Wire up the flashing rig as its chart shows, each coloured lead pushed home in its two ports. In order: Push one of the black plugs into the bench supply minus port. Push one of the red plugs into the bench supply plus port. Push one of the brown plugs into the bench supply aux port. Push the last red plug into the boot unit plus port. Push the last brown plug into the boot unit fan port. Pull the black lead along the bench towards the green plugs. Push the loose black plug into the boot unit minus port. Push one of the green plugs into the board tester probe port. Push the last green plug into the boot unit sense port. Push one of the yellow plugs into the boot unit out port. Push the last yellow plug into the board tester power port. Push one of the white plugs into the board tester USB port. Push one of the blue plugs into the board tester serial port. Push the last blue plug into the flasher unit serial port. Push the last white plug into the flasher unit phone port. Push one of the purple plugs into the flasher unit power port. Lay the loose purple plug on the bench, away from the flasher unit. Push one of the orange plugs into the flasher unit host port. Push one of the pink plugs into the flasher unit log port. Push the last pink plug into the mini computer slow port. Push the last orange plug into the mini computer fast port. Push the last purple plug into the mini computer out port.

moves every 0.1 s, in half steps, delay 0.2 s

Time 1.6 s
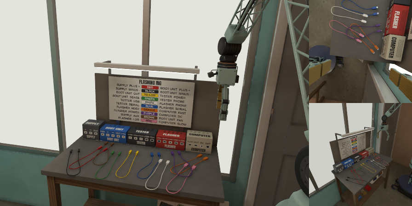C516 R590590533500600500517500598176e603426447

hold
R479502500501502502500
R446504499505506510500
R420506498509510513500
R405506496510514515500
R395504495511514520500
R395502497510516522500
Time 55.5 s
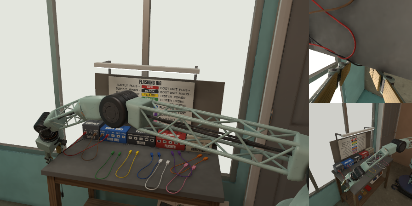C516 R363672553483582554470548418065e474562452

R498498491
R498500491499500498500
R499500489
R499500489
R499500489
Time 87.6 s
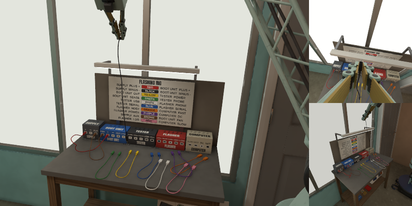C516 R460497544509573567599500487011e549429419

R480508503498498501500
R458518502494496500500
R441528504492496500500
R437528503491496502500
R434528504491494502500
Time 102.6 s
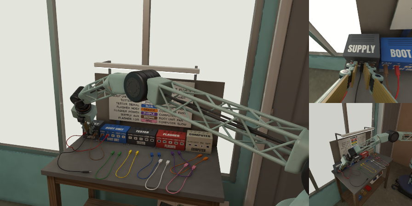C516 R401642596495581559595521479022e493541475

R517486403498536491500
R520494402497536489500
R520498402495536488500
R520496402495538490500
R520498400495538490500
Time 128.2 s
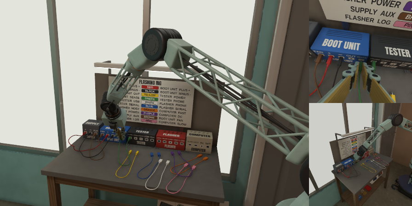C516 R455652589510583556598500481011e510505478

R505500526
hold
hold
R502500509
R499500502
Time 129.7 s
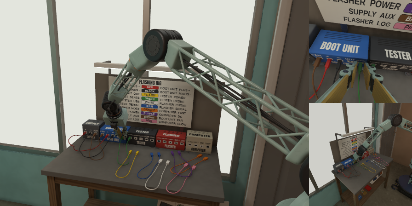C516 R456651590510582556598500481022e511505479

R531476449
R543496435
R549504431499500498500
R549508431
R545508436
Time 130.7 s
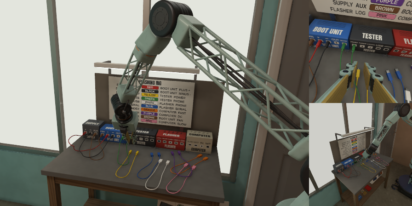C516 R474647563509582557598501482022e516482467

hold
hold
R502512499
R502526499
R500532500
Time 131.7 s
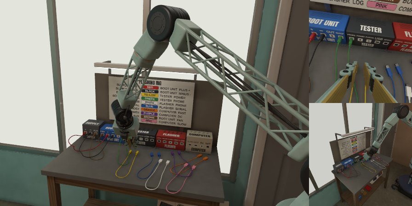C516 R475655562511582556598500482022e513489470

R480514503
R482514503
R491518502
R498518501
R500512500
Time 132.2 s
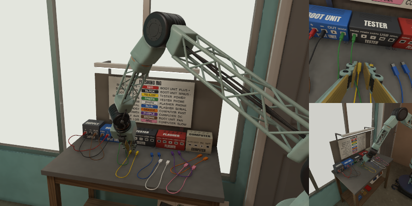C516 R471660563511582556598499481022e510493470

hold
R500500500
hold
R500502500500500500478
hold
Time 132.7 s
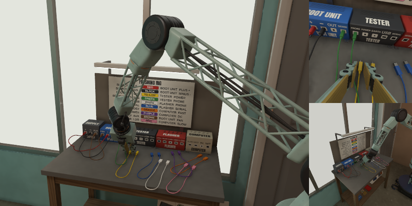C516 R471662563511582556598500482022e510495471

hold
hold
R500500500
hold
R500498500
R500484500
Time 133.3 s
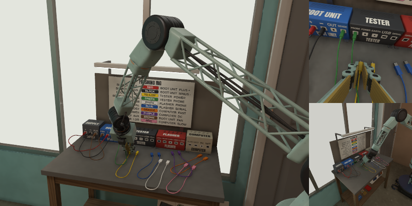C516 R471662563511582556598500482012e510495471

R500468500
R500452500
R500448500
R502454501
R500464500
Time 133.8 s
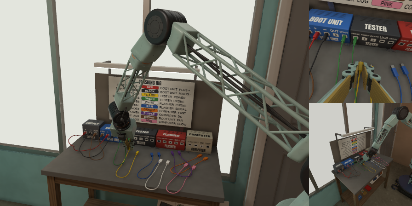C516 R471653563510582556598500482012e513488468

R500480500
hold
hold
hold
R489474509
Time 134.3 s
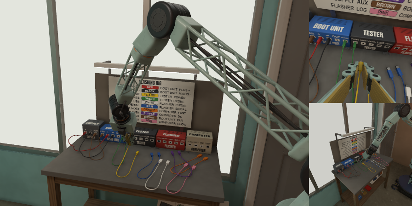C516 R471648563511582556598500482012e514484467

R474454519
R450464538
R427492558
R416508569
R418508568
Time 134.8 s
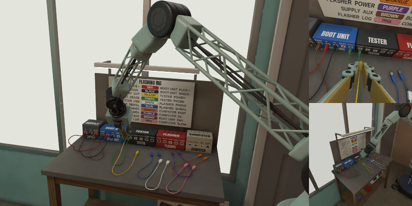C516 R461642571512583554598499481012e512488468

R434522562507496504500
R457540554
R482544541
R497538524
R501522511
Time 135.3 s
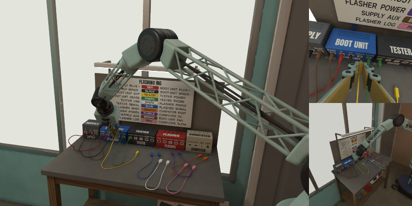C516 R446649586512583555598499481012e505508475

hold
hold
hold
R503502505
R504502509498500499500
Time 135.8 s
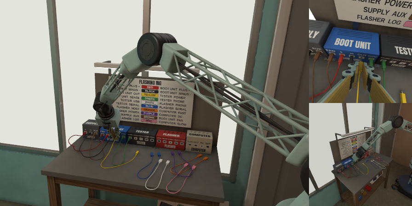C516 R446652587510582556598500482012e505509476

R502500509
R502500509
R502500509
R502500509
R504498509
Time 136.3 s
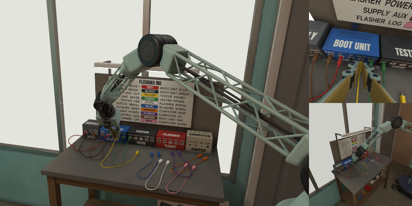C516 R446652589510583555598500482012e506511477

R502498513
R503498518
R503498520
R504500522
R504500522
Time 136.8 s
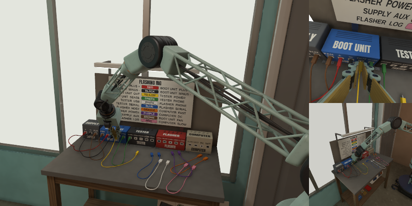C516 R447652591510583554598499482012e506512479

R503500518
R502500515
R502500509
R500500500
hold
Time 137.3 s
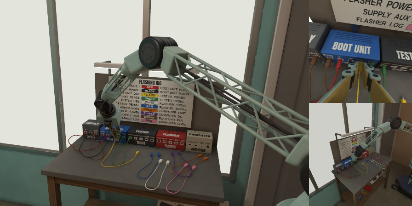C516 R447652592510583554598500482012e507512479

R501498502
hold
hold
R500500500500500500500
hold
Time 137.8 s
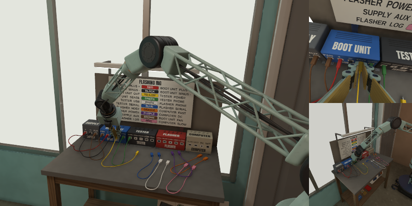C516 R447652592509583555598500482012e507512479

hold
hold
hold
hold
hold
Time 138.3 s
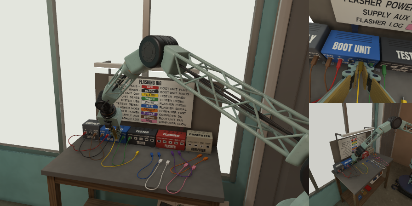C516 R447652592510584553598499482012e507512479

hold
R501500498502500499510
hold
hold
hold
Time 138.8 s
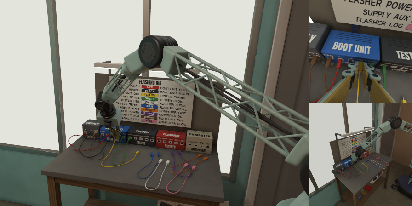C516 R447652592510583555598500482012e507512479

R498500499
hold
R501492498502500501500
R506470493504500499500
R515454484
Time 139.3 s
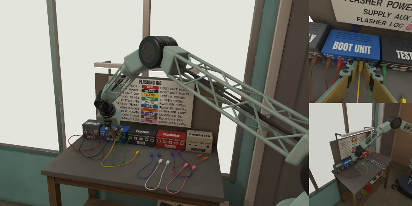C516 R447651591510583554598500482022e507511478

R540468463
R560490449500502500500
R569502441
R570504439
R571508441
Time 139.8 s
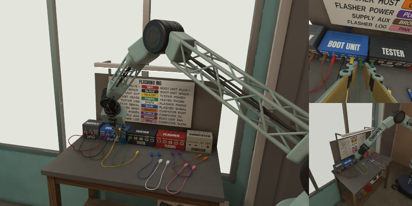C516 R460645579509581557598502483022e512494473

R570506443
R568506445
R562506449
R551506459497504497500
R538504469
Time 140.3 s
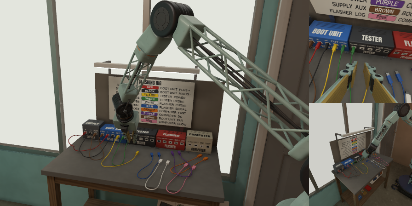C516 R476646565509581557599502483022e518481468

R519504485
hold
hold
hold
R499522502499504498500
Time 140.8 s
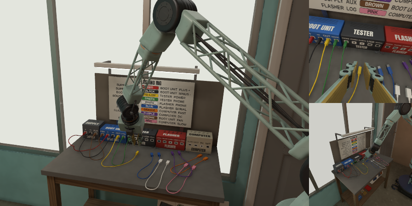C516 R481647561510582556598500481022e519479467

R501548502501506498500
R499560502500506500500
R500552500
R501542498
R501532498
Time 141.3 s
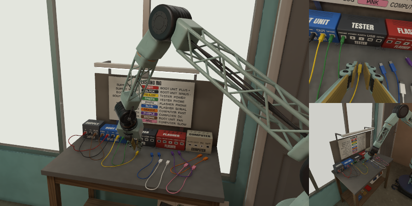C516 R481659561513582555597500477022e515488471

R500514500
R500504500500500500500
hold
hold
hold
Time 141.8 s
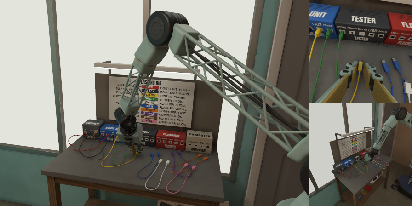C516 R481662561513582555597500477022e513491472

hold
hold
R502500501
hold
hold
hold
R500500500500500500478
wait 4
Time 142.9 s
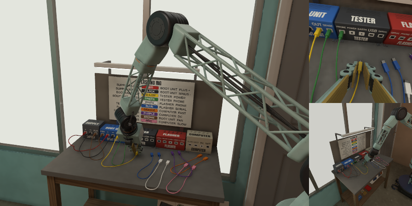C516 R481662561513582555597500477013e514491472

hold
R500486500
R500458500
R496432505
R494422515
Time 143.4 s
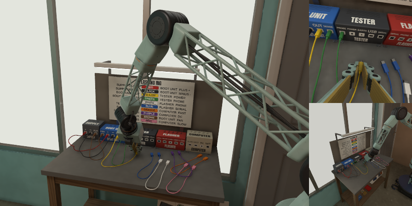C516 R481656561513582556598500478012e515488471

R486438535498498499500
R474472563500496500500
R470506577500494500500
R477522573502494501500
R488522557
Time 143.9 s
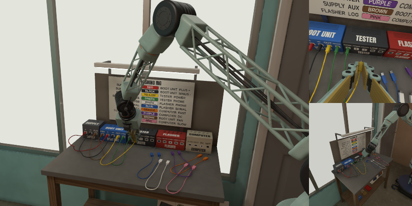C516 R476647573513583554598498480012e519486473

R495524538
R500520521
R502510509504498501500
hold
hold
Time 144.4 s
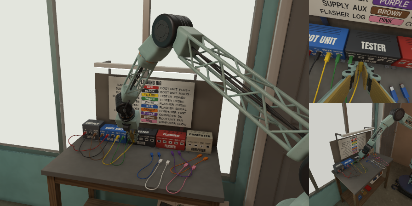C516 R475652582511582556598500482012e518493478

hold
R501500502
R500498506500498500500
R502498509
R502500509
R502500509
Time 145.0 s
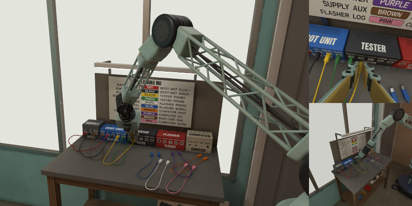C516 R475651583510582556599499483012e519493478

R500500508
R502498509502500501500
R502500513
R504500516
R503500518
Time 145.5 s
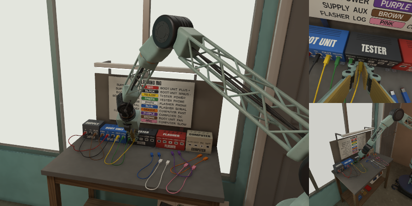C516 R475651585510582556599500483012e519494479

R505500520
R504500522
R504500516
hold
R502500507
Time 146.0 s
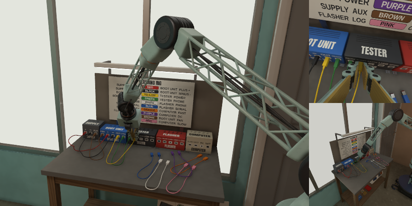C516 R476651587510583555599500483012e520494481

R500498500
hold
hold
R500500500500500500500
hold
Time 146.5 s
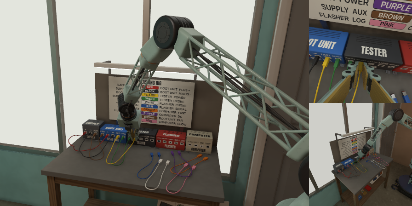C516 R476652587510583555599500483012e520494480

hold
hold
hold
hold
hold
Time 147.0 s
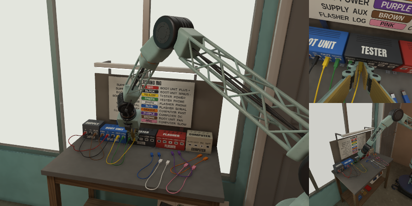C516 R476652586509583555599500483012e520494480

hold
R500500500504498501500
R502502501508498502500
hold
hold
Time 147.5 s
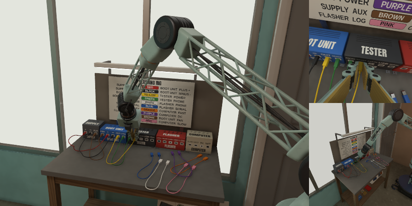C516 R476652586508580559599502484012e519494480

hold
hold
hold
hold
R500500500502500501514
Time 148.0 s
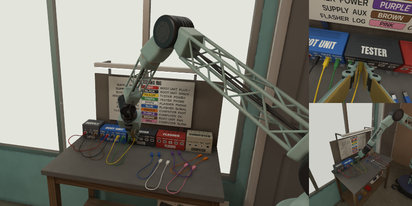C516 R476652586509582557599500484012e520494480

hold
hold
hold
hold
hold
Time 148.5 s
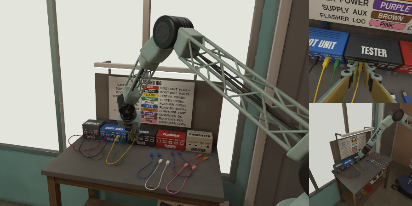C516 R476652587509581558599501484026e520494480

R503488497498502499500
R509462490496502499500
R522452473496502501500
R545472451498504499500
R562496435500506500500
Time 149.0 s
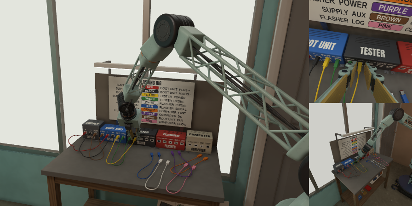C516 R477646585510582557599500483026e522488477

R567504428498508499500
R568504428499508498500
R568508430497508497500
R570506429497508497500
R570504429497508497500
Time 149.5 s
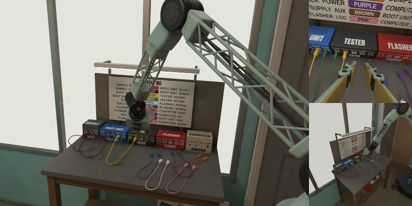C516 R493645567511582557598502478026e527475471

R568508430497508495500
R565508431497510495500
R559506440
R550504450497506497500
R535506466497506497500
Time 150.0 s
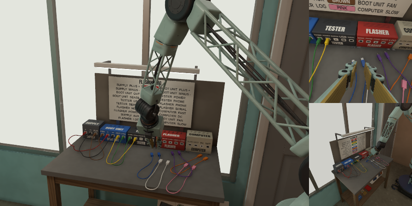C516 R511646548515582556596501473026e530468466

R517504484
hold
hold
hold
hold
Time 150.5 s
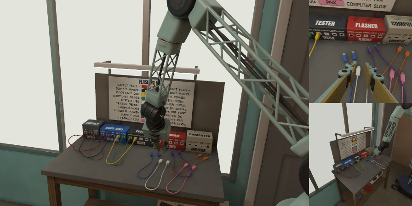C516 R517647542517582555596500471026e531467465

hold
R498500499
hold
hold
hold
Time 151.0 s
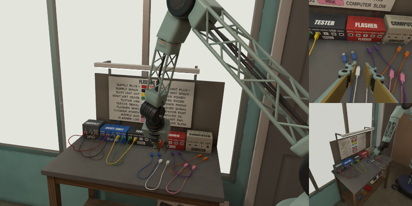C516 R517647541517582554596500470026e530467465

R497522497
R491544495
R492554498
R498550499
R500540500
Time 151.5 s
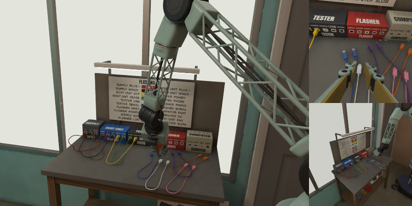C516 R516656541518582554595499470026e526473468

R498530499
R501514498
hold
hold
hold
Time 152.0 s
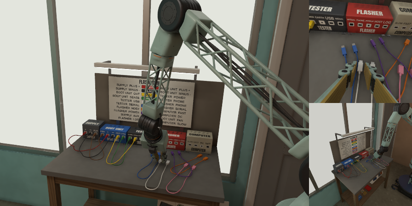C516 R516661541517582555595500470026e523478471

R500500500500500500474
hold
hold
hold
R500496500
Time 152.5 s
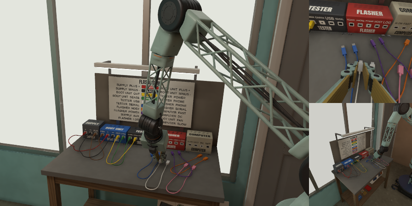C516 R516661541517582555595500470016e524478471

R500472500
R499444502
R493428510
R482430526498498499500
R467458549500496500500
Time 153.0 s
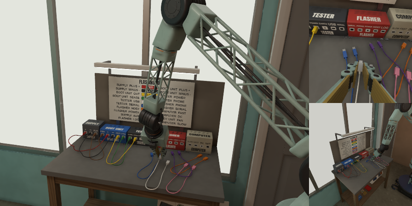C516 R514649543516582555596500471016e528470466

R454488568500494500500
R444506580502492501500
R444502580504490501500
R444500580506490502500
R446502578503490503500
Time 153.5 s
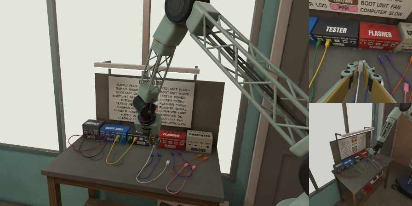C516 R503646559515583554597498476016e529473470

R457508571503492503500
R470512562505492504500
R482518547
R495518532
R499512516
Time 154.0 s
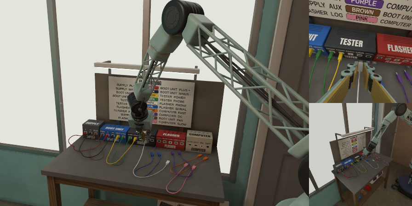C516 R493649578511583555598499481016e527483478

R501504504502498501500
hold
hold
R501500504
R502498509498502501500
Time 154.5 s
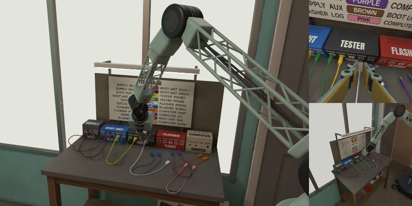C516 R493650579510582556598500482016e527484479

R502500509
R502500509
R502500509
R502500509
R502500513
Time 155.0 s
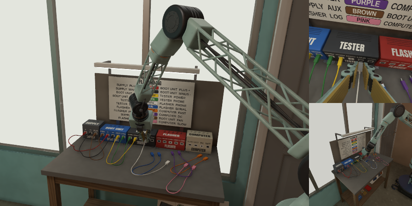C516 R493650581510583555598500481016e528485480

R503500518
R504500522
R504500524
R503502518
hold
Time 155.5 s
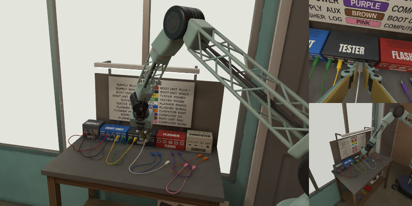C516 R493650583510584554598500481016e529486482

R502502507
R500500500
R500500500
hold
R503500503502500499500
